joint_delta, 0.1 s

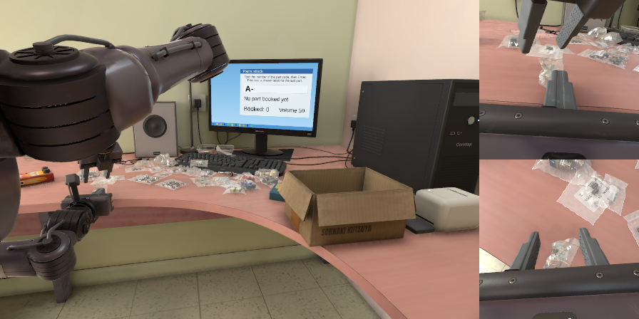R joints 110 31 -120 101 -37 -5 -59, 584 -26 49, 44 37 -82, 64 -77 0, 52. L joints 24 1 -81 83 81 -25 -173, 538 -52 12, 100 6 -3, 6 -100 1, 0. Torso joints 540. Camera -236 -384 321, 96 -10 -26, -10 -99 1

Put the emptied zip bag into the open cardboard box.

L499500500500499498500500
